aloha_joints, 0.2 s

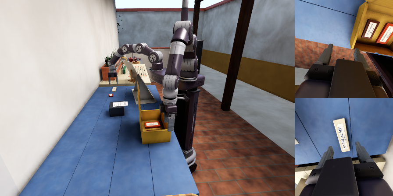R joints 64 64 17 50 0 49 -127, 294 -670 860, 1 -1 -100, 89 -46 1, 72. L joints 31 35 21 93 0 32 -58, 413 400 927, 0 0 -100, -45 -89 0, 69. Torso joints 748. Base. Camera 851 878 1344, -50 -77 -39, -83 55 -1
[0.543, 0.604, 0.366, 1.624, 0.007, 0.551, -1.015, 0.74, 1.121, 1.109, 0.295, 0.878, 0.003, 0.849, -2.212, 0.77, 0.748, 0.000, 0.000, 0.000]

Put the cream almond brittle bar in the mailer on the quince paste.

[0.543, 0.604, 0.366, 1.624, 0.007, 0.551, -1.015, 0.74, 1.110, 1.183, 0.310, 0.847, 0.002, 0.792, -2.209, 0.68, 0.748, 0.000, 0.000, 0.000]
